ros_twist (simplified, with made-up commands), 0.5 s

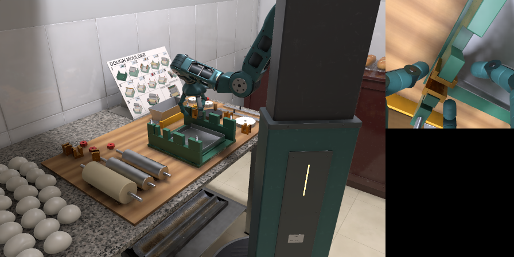R 364 282 102, 3 -4 -100, -75 66 -5, 59, tips 0 -38 153, 33 19 152, -33 19 152. Base. Camera -877 320 644, 90 -2 -44, -3 -100 -1

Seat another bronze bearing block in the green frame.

twist: {linear: {x: 0.006, y: -0.103, z: 0.089}, angular: {x: 0.01, y: 0.01, z: 0.02}}
gripper: {position: 0.059}
thumb: {thumb_x: 0.000, thumb_y: 0.000, thumb_z: 0.000}
index: {index_x: 0.000, index_y: 0.000, index_z: 0.000}
middle: {middle_x: 0.000, middle_y: 0.000, middle_z: 0.000}
cmd_vel: {linear: {x: 0.000, y: 0.000}, angular: {z: 0.000}}
